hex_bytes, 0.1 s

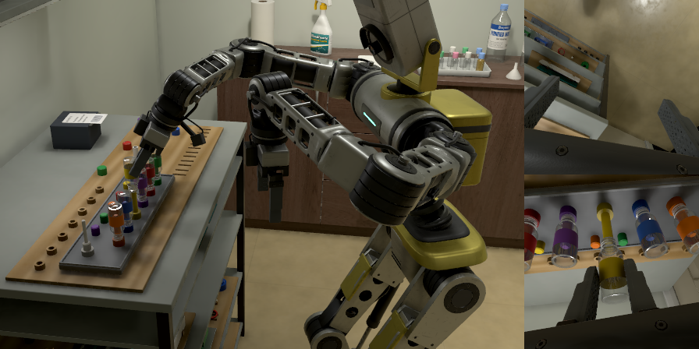R -266 586 1206, -51 86 -2, 5 1 -100, 28. L 18 547 995, 0 100 0, 18 0 -98, 110. Base. Camera 1607, 0 45 90, 100 -1 0

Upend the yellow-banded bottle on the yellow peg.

8417FB871800800800C7A800800800800800800000800800800
